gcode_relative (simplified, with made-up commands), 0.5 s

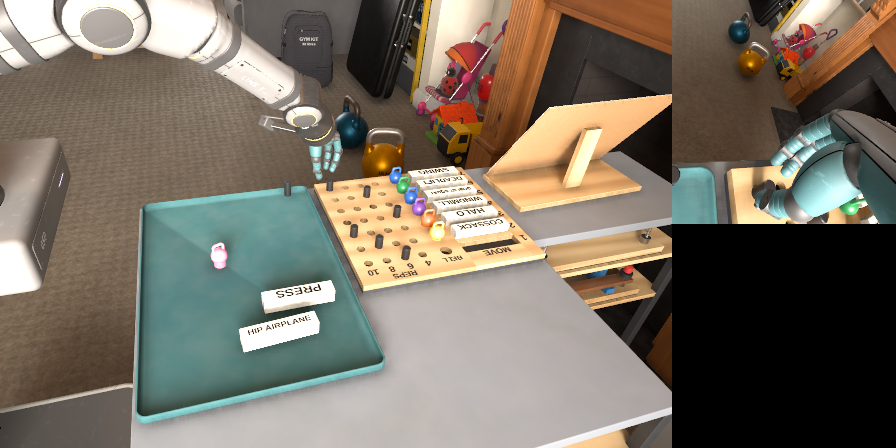R 620 176 66, 1 5 -100, 71 70 4, 24, tips 12 21 105, 18 58 106, 3 57 106. Base. Camera 383 -619 548, 26 76 -60, 96 -29 5

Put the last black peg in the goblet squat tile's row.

G91 G1 X-53.3 Y12.8 Z-11.7 A-2.2 B0.0 C0.0 S23.7
